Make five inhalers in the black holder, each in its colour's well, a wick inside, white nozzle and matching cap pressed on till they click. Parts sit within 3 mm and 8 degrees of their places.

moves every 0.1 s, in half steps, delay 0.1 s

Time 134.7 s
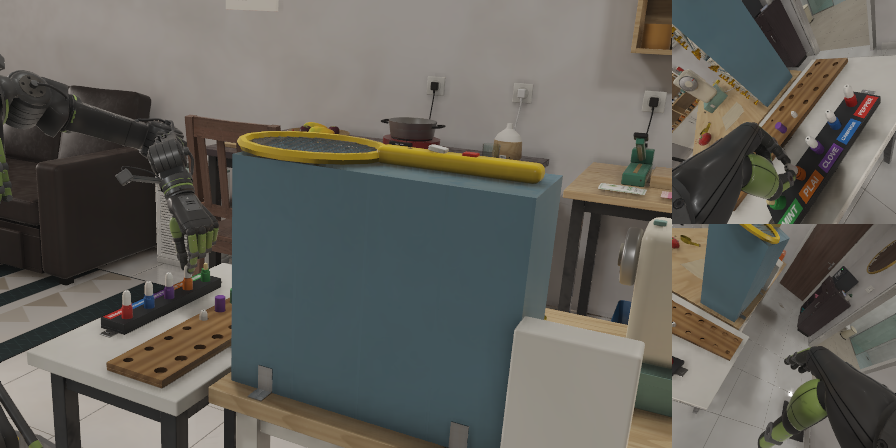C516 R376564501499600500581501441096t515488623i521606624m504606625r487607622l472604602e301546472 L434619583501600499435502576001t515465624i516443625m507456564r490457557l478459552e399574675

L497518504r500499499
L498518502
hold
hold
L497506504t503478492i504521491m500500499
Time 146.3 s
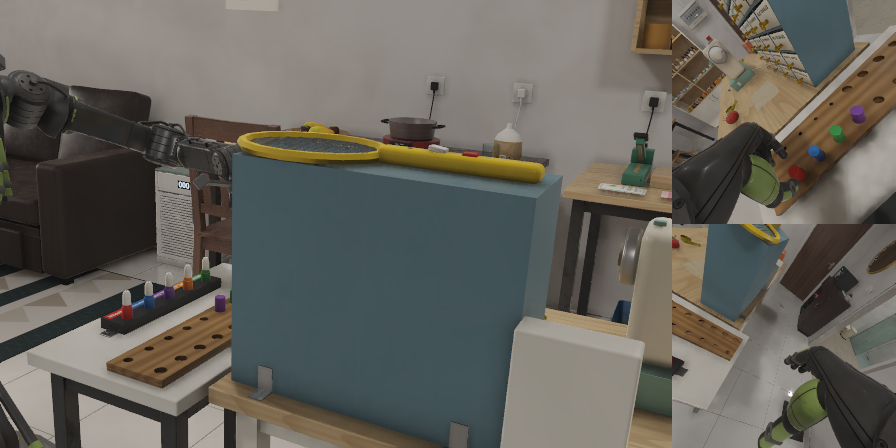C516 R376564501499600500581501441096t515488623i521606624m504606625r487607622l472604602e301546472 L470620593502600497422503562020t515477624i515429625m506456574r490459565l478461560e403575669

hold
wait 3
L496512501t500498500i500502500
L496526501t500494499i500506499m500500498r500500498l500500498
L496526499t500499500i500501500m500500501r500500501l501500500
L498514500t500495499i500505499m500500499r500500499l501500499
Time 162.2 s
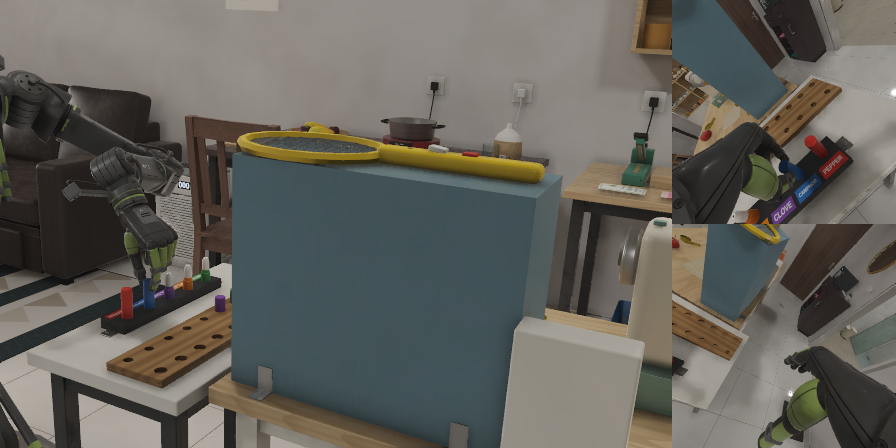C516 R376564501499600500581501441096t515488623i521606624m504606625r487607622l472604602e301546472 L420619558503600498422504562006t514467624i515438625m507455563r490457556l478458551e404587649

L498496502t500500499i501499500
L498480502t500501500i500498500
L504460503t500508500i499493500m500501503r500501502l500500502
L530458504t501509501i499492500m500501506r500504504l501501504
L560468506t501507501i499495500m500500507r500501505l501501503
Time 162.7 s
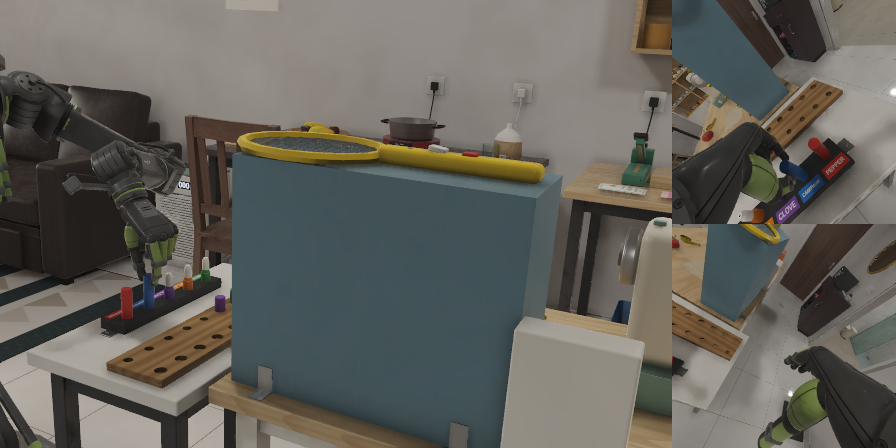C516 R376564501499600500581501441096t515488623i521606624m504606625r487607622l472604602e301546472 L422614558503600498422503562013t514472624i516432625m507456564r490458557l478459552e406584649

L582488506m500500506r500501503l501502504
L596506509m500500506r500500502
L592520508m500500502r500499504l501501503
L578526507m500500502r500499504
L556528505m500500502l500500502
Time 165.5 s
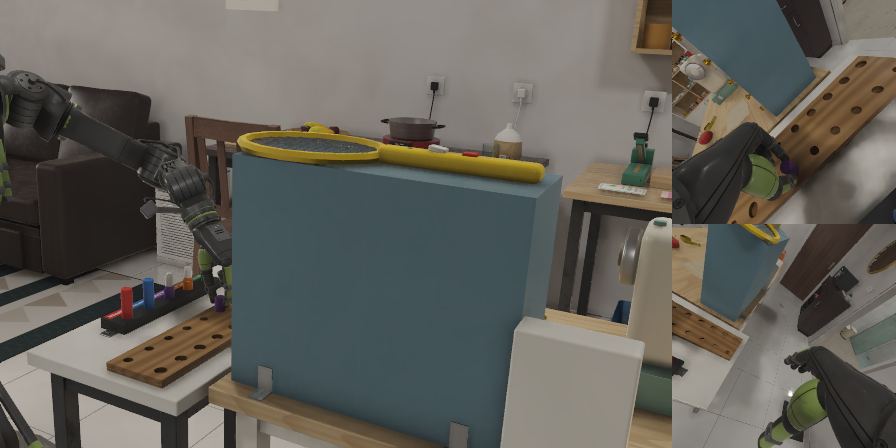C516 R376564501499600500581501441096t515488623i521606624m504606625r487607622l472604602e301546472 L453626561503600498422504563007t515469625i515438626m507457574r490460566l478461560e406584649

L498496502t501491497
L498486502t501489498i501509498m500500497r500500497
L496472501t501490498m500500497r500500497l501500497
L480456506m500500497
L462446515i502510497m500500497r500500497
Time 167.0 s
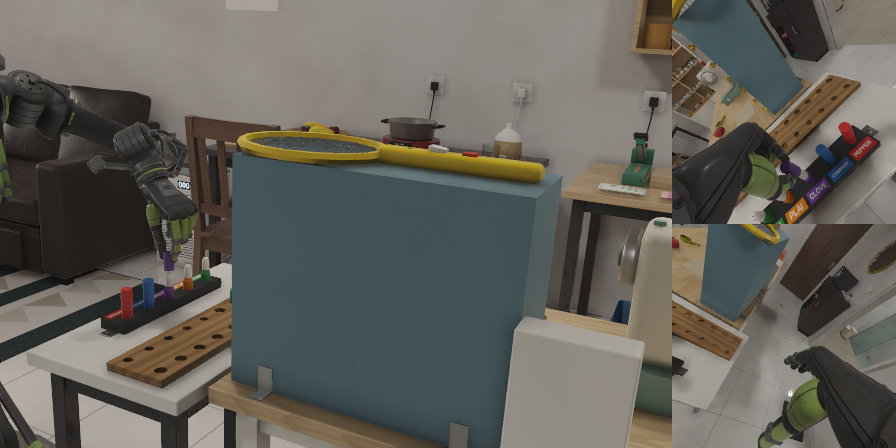C516 R376564501499600500581501441096t515488623i521606624m504606625r487607622l472604602e301546472 L427609571503600498422503563006t515468625i516439626m507455564r490458558l479459552e404579662

L498498500
hold
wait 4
L496504499t502484495i502516494m500500501
L496512499t503475491i504525490r500499500e500500502
L496522499t504470487i505529486m500500499r500499499e497504504
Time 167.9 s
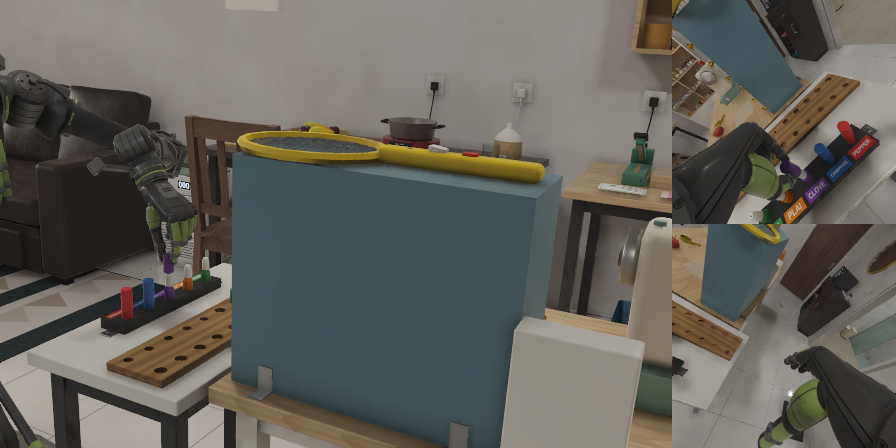C516 R376564501499600500581501441096t515488623i521606624m504606625r487607622l472604602e301546472 L427611571503600498422503563006t515468625i516439626m507455565r490458558l479459552e404579662

L498528500t504469487i505530486l500500499e495508503
L498526500t505469487r500499498
L498520502t507470487m500500499l500499499
L498516500
L500512500
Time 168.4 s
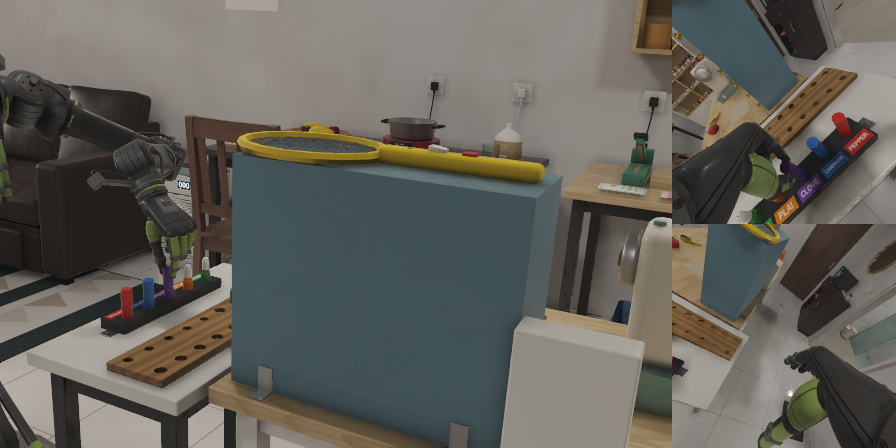C516 R376564501499600500581501441096t515488623i521606624m504606625r487607622l472604602e301546472 L427617571503600498422503563005t514467625i516440626m507455563r490457556l478458551e403581662

L498510500
L498508502
L498510502
L498512502
L498512502
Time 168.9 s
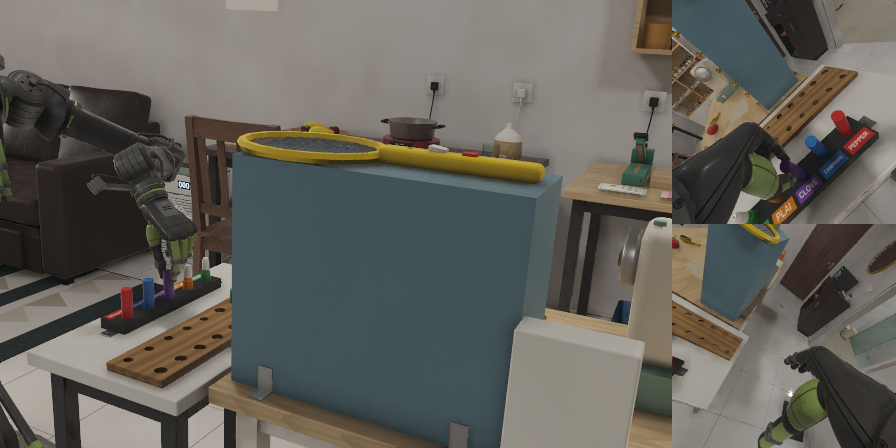C516 R376564501499600500581501441096t515488623i521606624m504606625r487607622l472604602e301546472 L427619570503600498422504563005t515467624i516439626m507455563r490457556l478458551e403582663

hold
hold
L498504502t502484495i502516495
L498498502t500501500i500501500
L498498502t500502500i500498500
L496496501t500501500i500500499
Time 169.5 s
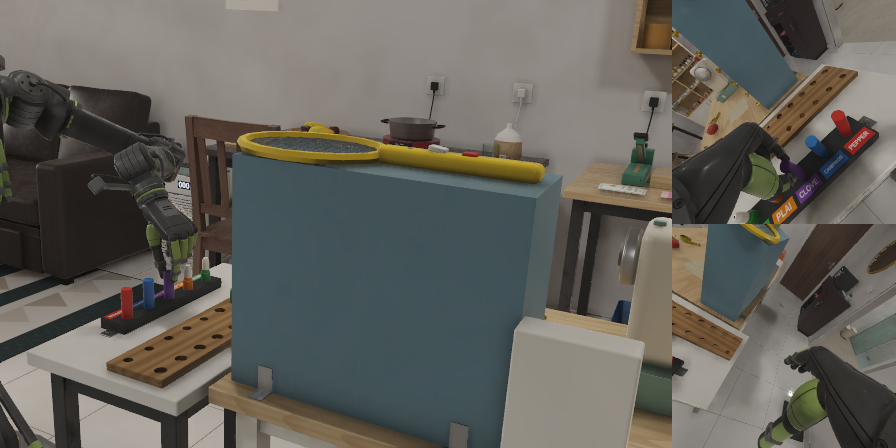C516 R376564501499600500581501441096t515488623i521606624m504606625r487607622l472604602e301546472 L427619571503600498422503563008t515469625i516438626m507455563r490457556l478458551e403582662

L496482501t500501500i500498500
L501466504t501503500i500497500
L519460516t500510499i499490499m500500502r500502503l501502502
L539462528t500508499i499492499m500501507r500502506l500501503
L559474540i499495500m499501509r500501504l501502506
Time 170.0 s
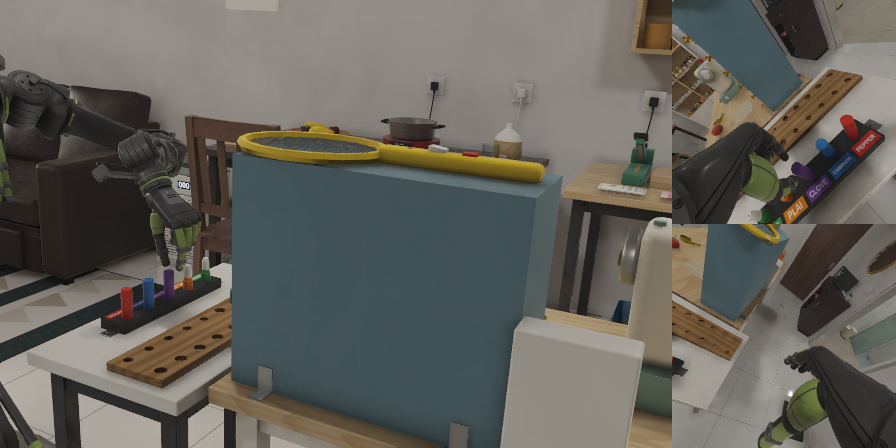C516 R376564501499600500581501441096t515488623i521606624m504606625r487607622l472604602e301546472 L431611574503600498422503563019t515477624i515430625m507456565r490459559l478459553e404578665

L570488549t500501500r500501503l500501503
L573498551i500501500m500500505r500500502
L575502552m500500502l500500502
L575506552m500500502r500500502
L573510551r500500502
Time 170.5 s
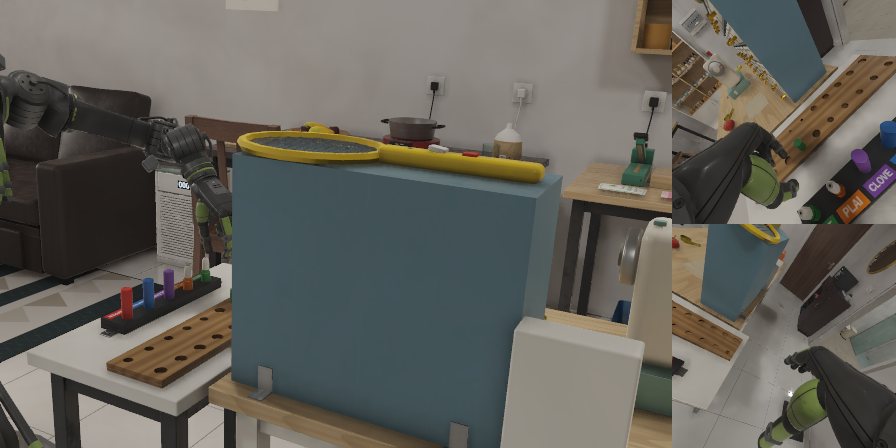C516 R376564501499600500581501441096t515488623i521606624m504606625r487607622l472604602e301546472 L452611588503600498422503563020t515478624i515429625m506457573r490459563l478460557e402572674

L571512551r500500502l500500502
L570514549r500500502
L564518546500500500500
L557520540r500501501
L543520529l501501501e503500495
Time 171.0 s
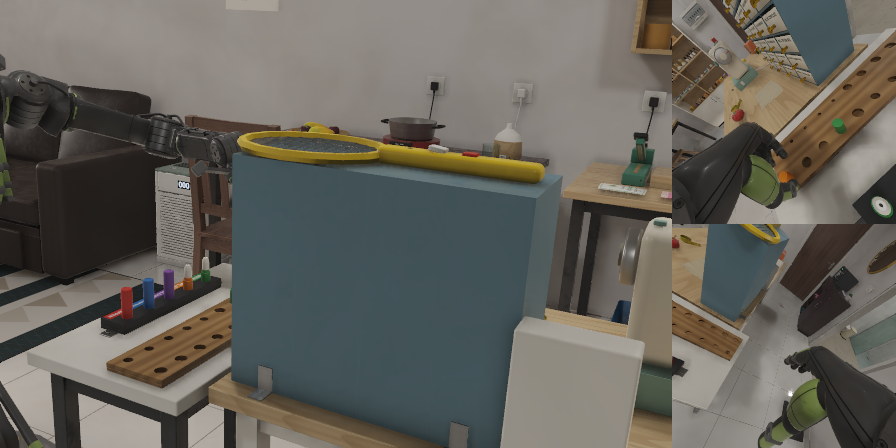C516 R376564501499600500581501441096t515488623i521606624m504606625r487607622l472604602e301546472 L471616601502600498422503563020t515478624i515429625m506457574r490459565l478460559e401571674

L527518518r500500501
L512514511
L504508503
hold
L498500502
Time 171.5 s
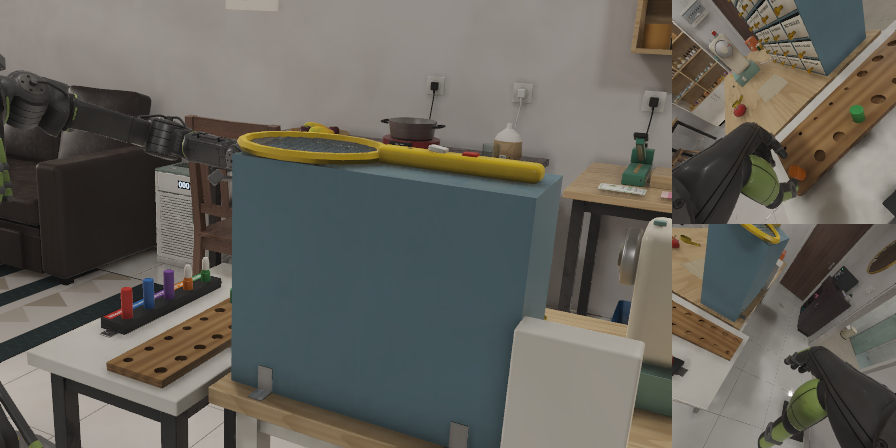C516 R376564501499600500581501441096t515488623i521606624m504606625r487607622l472604602e301546472 L475620604503600498422503563020t515478624i515429625m506457574r490460566l479461560e402572673

hold
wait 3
L496496497
hold
hold
hold
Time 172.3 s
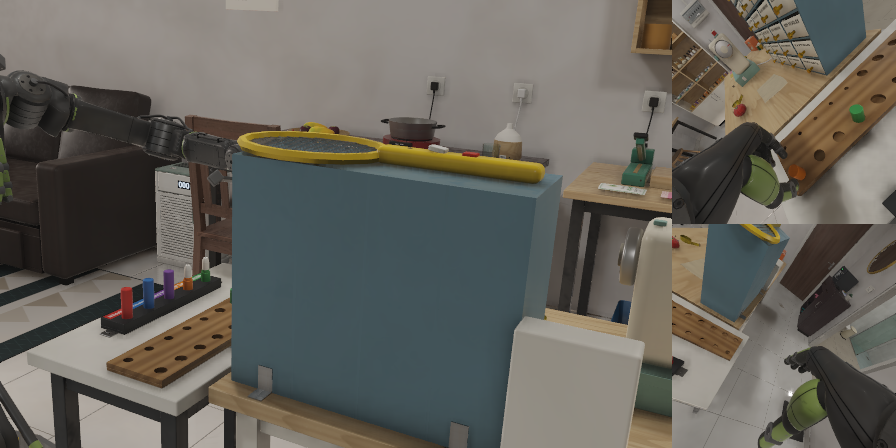C516 R376564501499600500581501441096t515488623i521606624m504606625r487607622l472604602e301546472 L475620604503600498422504563020t515478624i515429625m506457574r490460566l479461560e402572674

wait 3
L496512499t500496500i500504500
L496526501
L496526501t500499500i500501500
L496516499t500495499i500505499m500500499r500500498l500499498
L496508499t500499500i500501500m500499500r500500499l500500499
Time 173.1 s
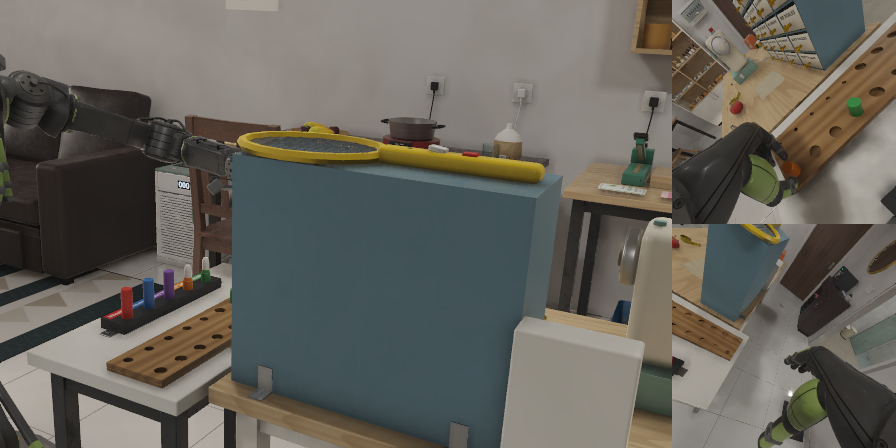C516 R376564501499600500581501441096t515488623i521606624m504606625r487607622l472604602e301546472 L475625604503600498422503563015t515474624i515432625m506457574r490460566l479461560e401573673

Lt500497500i500504500l500500499
L498496500t500495499i500506499m500500497r500500498l500500498
Lt500499500i500502500m500500501r500500501l500500501
Lt500495499i500505499m500500499r500500499l500500499
Lt500502501i500499501m500500502r500500502l500500502
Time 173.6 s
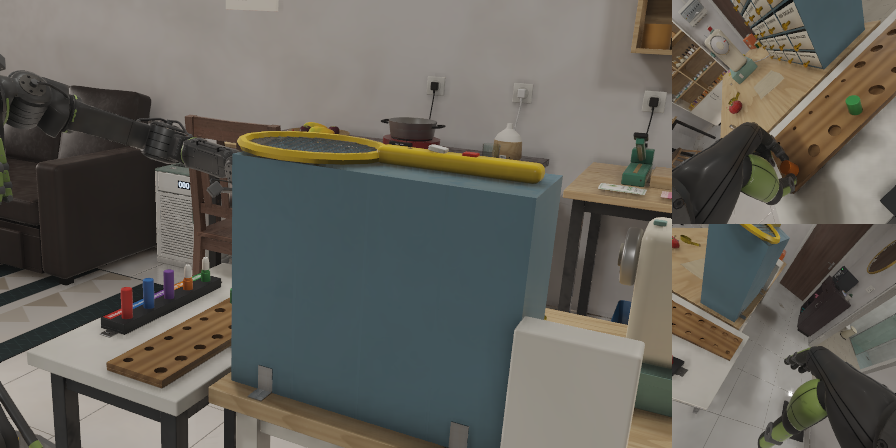C516 R376564501499600500581501441096t515488623i521606624m504606625r487607622l472604602e301546472 L475626604503600498422503563009t515470624i515437625m506456573r490460565l478461559e401574673

Lt500497500i500504499m500500499r500500499l500500499
Lt500496499i501505498m500500497r500500497l501500497
L498486500t501494499i501507498r500500497l501499497
L494474499i501505499m500500497r500500497
L478466489t500494499m500500497r500500497l500499498
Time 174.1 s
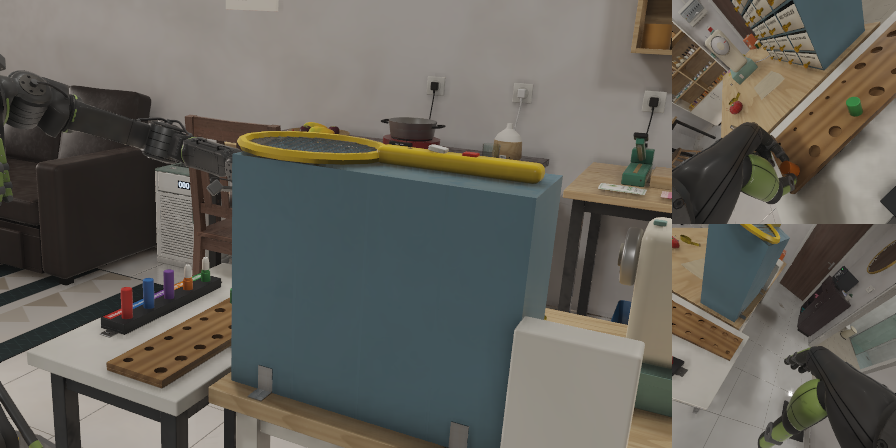C516 R376564501499600500581501441096t515488623i521606624m504606625r487607622l472604602e301546472 L475624604503600498422504563007t515470624i516439624m506456570r490460562l479460556e401573673

L457466481m500500497l500500498
L438462471m500500497r500500497l500500498
L427462465i500506499m500500497r500499498l500499498
L424462464
L424464464
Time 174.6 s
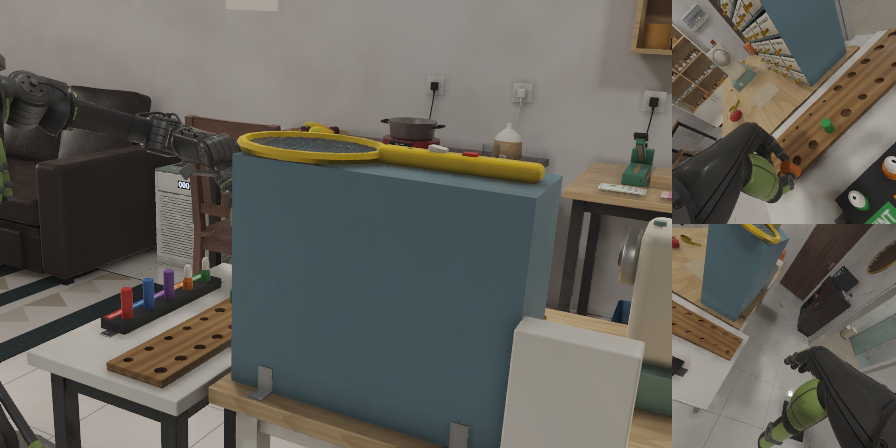C516 R376564501499600500581501441096t515488623i521606624m504606625r487607622l472604602e301546472 L458614596503600498422504563007t515469624i515439625m507456566r490459558l478459553e400570678

L422468462t501493498i501507498m500499499r499499499l500500499
L422470462500500500500
L425476465
L433484468
L448494475
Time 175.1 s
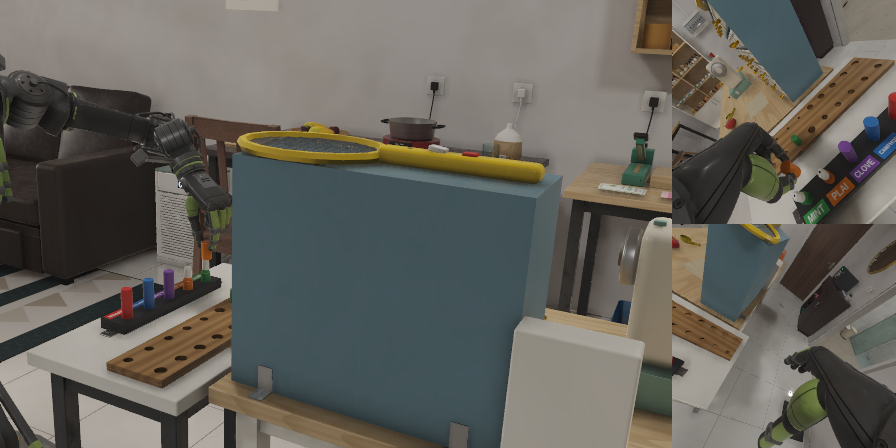C516 R376564501499600500581501441096t515488623i521606624m504606625r487607622l472604602e301546472 L439608586503600498422504563007t515469624i515439625m507455565r490458558l478459552e401571676

L463502482
L478506489
L491506496
L496504499
hold
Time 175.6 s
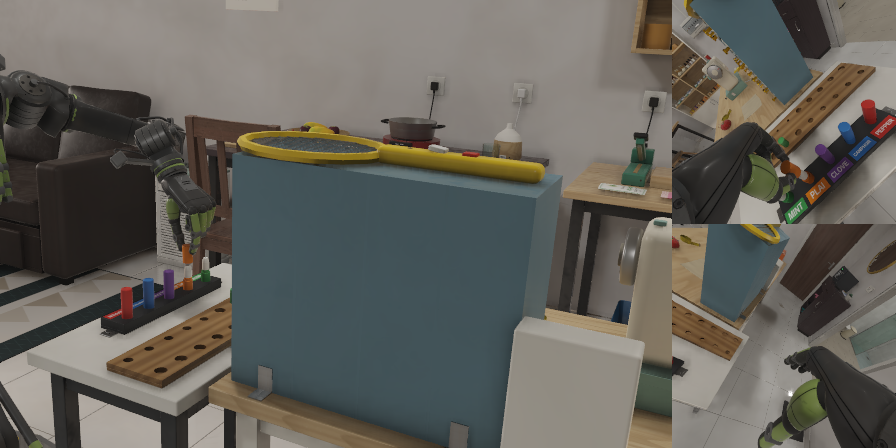C516 R376564501499600500581501441096t515488623i521606624m504606625r487607622l472604602e301546472 L433609583503600498422503563007t515469624i515439625m507455565r490458558l478459552e401573674

hold
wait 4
L496504499t501487496i502513495l501500501
L496512499t503477492i504522491
L496522499t503472489i505527488r500499499l501500500e498502502
L498526500m500500499l500499499e498502502
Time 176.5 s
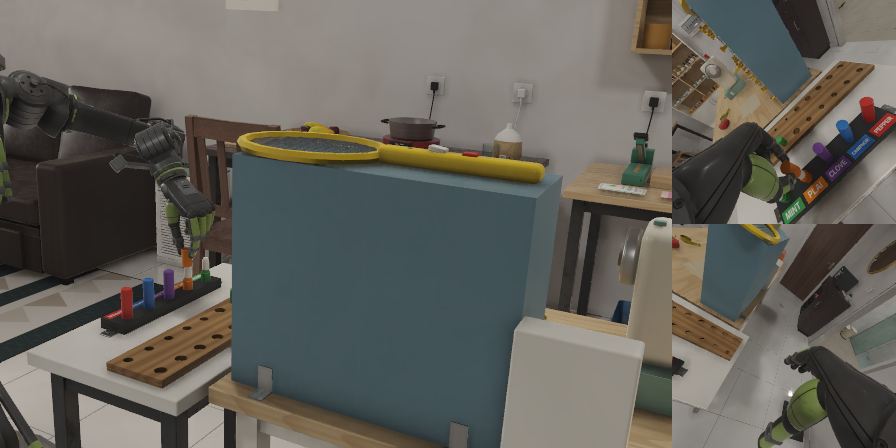C516 R376564501499600500581501441096t515488623i521606624m504606625r487607622l472604602e301546472 L433612583503600498422503563006t515468624i516440625m507455565r490458558l479459553e401573674

L498524500t503472489
L498522500m500500498r500499499l500499499
L498516500
L498510500
L498508500
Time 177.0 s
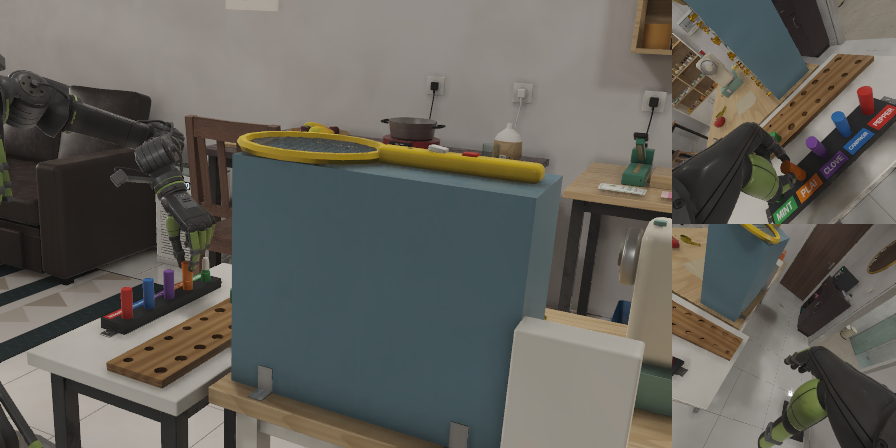C516 R376564501499600500581501441096t515488623i521606624m504606625r487607622l472604602e301546472 L433618583503600498422503563005t515468624i516440625m507455563r490457557l478458551e400575674

L498508500
L496510501500498500500
L496514501
Lt505473489r500500499
hold
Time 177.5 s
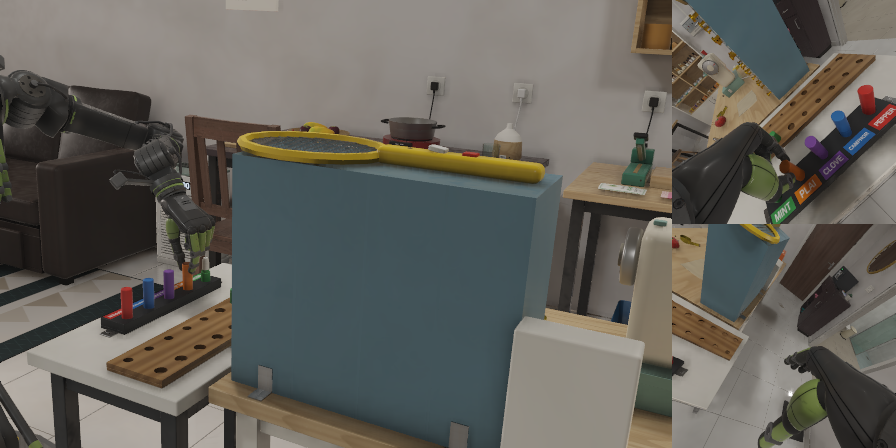C516 R376564501499600500581501441096t515488623i521606624m504606625r487607622l472604602e301546472 L433619583503600497422504562005t514467624i516440625m507455563r490457556l478458551e399575674

L498510502
hold
L498508502t504479492i503521491
L498502502t502493498i501507498
L498498502t500501500i500499500
L498498502t500503500i501497500
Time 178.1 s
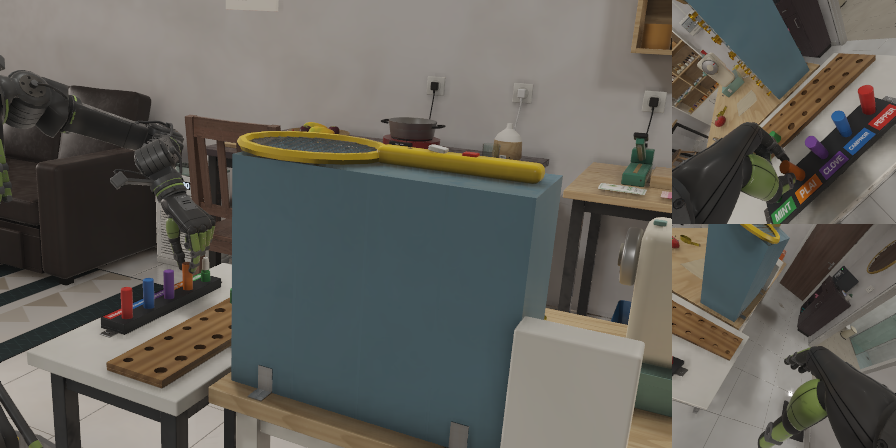C516 R376564501499600500581501441096t515488623i521606624m504606625r487607622l472604602e301546472 L433618583503600498422504562007t514469624i516439625m507455563r490457556l478458551e400575674

L496494501t500501500i500499500
L496480501t500502500i500498500
L500464498t500507500i499493500m500501503r500501502l500501501
L523460488m500501507r500503503l501502505
L546466476t501505500m500501509r500502506l500501503
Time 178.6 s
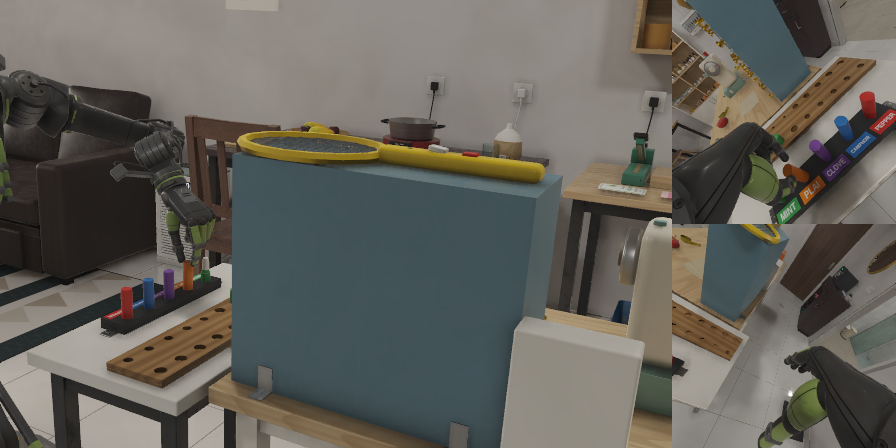C516 R376564501499600500581501441096t515488623i521606624m504606625r487607622l472604602e301546472 L435613582503600498422504562016t514475624i515432625m507456565r490458558l478459553e401574673

L566482468r500501504l501502505
L576502464i500499500m499500505l500501504
L574518466r500500502
L561528469r500500502
L541530480m500500501r500500502l501500501
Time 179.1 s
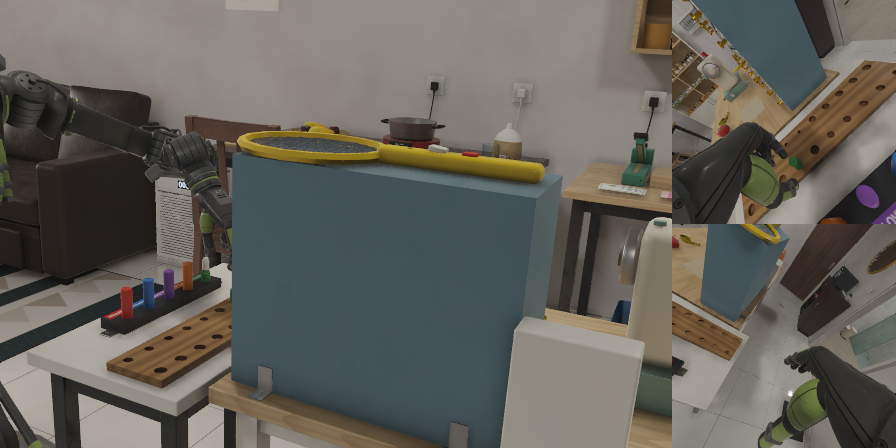C516 R376564501499600500581501441096t515488623i521606624m504606625r487607622l472604602e301546472 L455615574502600498422503562019t515477624i515429625m506457573r490460563l478461558e406578659

L523528488r500500502l501500501
L509520496r500500502
L502512498r500500502
L500504500
hold
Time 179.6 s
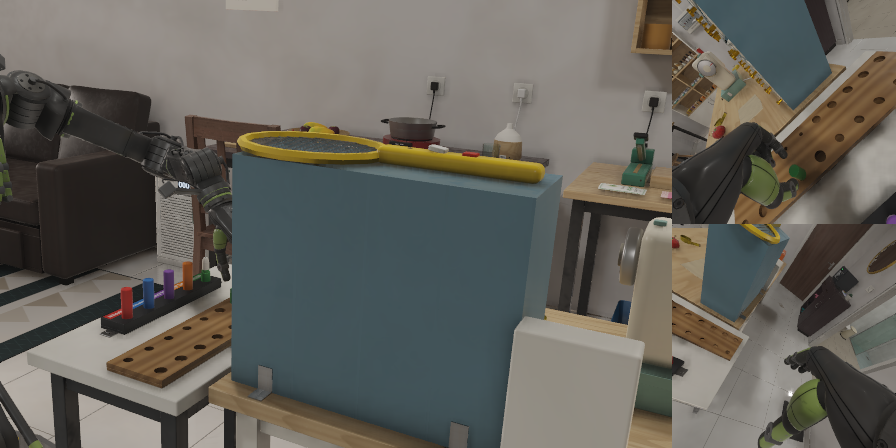C516 R376564501499600500581501441096t515488623i521606624m504606625r487607622l472604602e301546472 L458620572503600498422504562019t515477624i515429625m506457574r490460565l479461559e406580657

hold
hold
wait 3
L498516502500502500500i500501500
L498530502t500495499i500505499m500500499r500500499l500500499
L496528499t500500501i500501500m500500501r500500501l500501500
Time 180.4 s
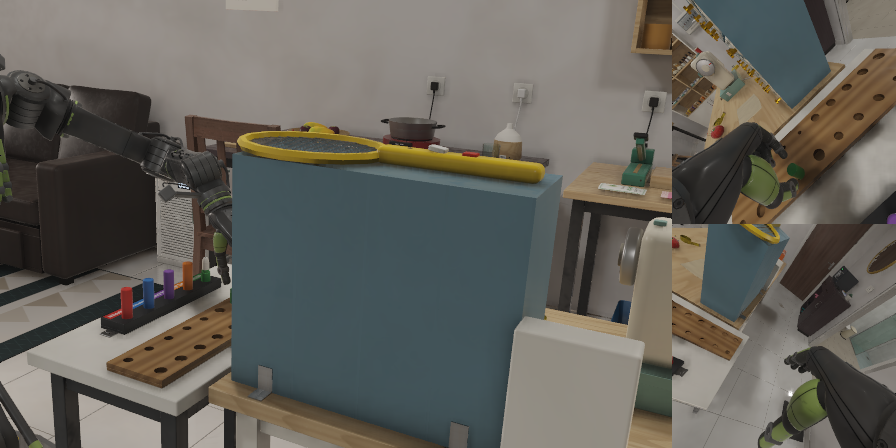C516 R376564501499600500581501441096t515488623i521606624m504606625r487607622l472604602e301546472 L458624572503600498422504563018t515476624i516430625m506457574r490460566l479461559e405581657

L498516500t500496500i500504500m500500499r500500499l500500499
L498508502t500499501i499501501m500500501r500500501l500500501
Lt500497500i500503500r500500499
Lt500501500i499500500r500500501
Lt500495499i500505499m500499499r500500499l501500499
Lt500496500i500505500m500499500r500500501l501500500
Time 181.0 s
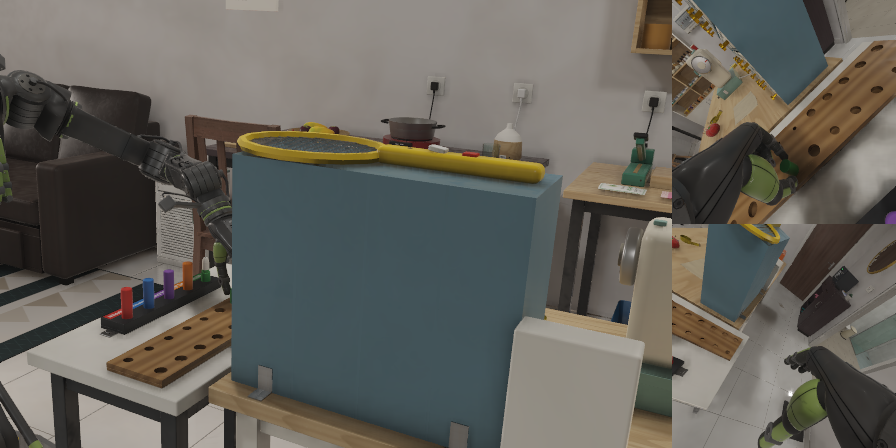C516 R376564501499600500581501441096t515488623i521606624m504606625r487607622l472604602e301546472 L458626572503600498422504563014t515473624i515433625m506457574r490460566l478461560e405582657

hold
Lt500497500i500504500m500500501
Lt500497500i500501500
L498498500t500499499i500503499
Lt500495498i501507498m500500498r500500498l500500498
Lt500494498i501508498m500500497r500500497
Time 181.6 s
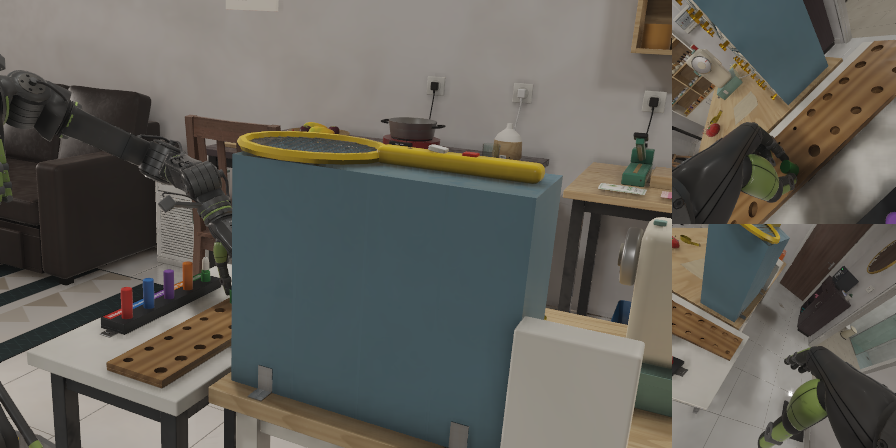C516 R376564501499600500581501441096t515488623i521606624m504606625r487607622l472604602e301546472 L458626572503600498422504563007t515469624i515438625m506456574r490460566l479461559e405582657

L498496500m500500497l500500497
L498484500i501506499m500500497r500500497
L495470505t501494499m500500497r500500497l501500497
L483460523m500500497e503476525
L467454540m500500497r500500497l501499498
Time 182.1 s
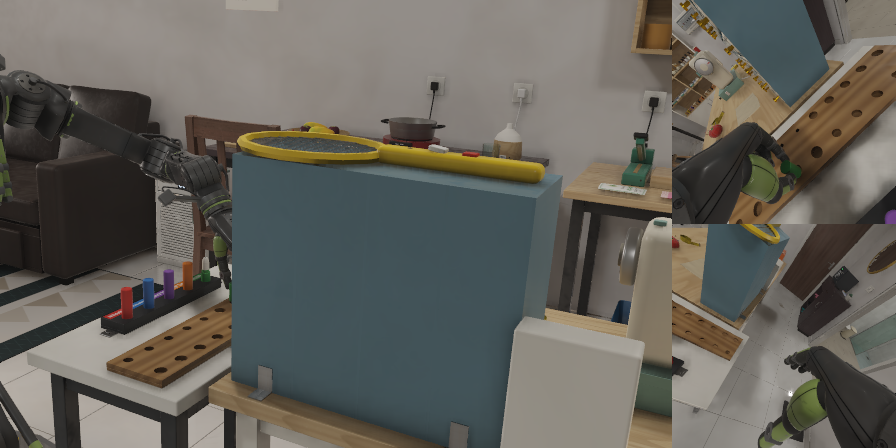C516 R376564501499600500581501441096t515488623i521606624m504606625r487607622l472604602e301546472 L457621574503600498422504563007t515469624i516439626m506456569r490460561l479461555e405580659

L456448556m500500497l500499498
L448446567
L447452569m500500497r500499498l500499498
L451462564
L460480549
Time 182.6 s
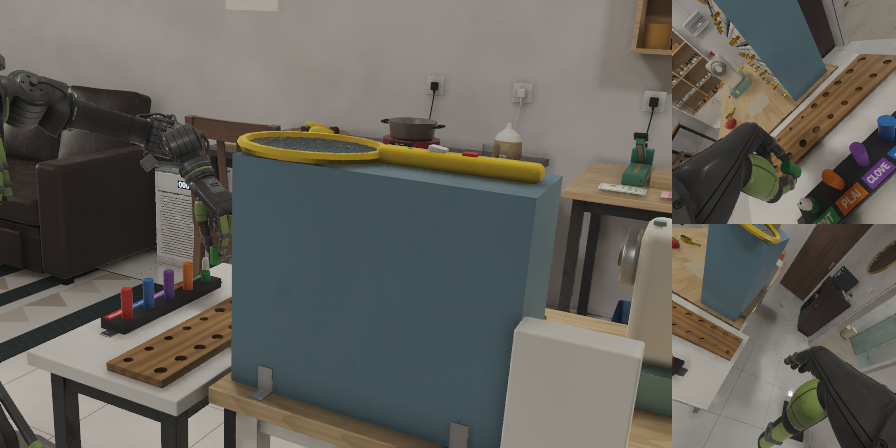C516 R376564501499600500581501441096t515488623i521606624m504606625r487607622l472604602e301546472 L444608591504600497422504563007t515469624i516439626m507456565r490459558l479459553e399568679

L471494535i501506498r499499499
L484504521
L492506509
hold
L498500500
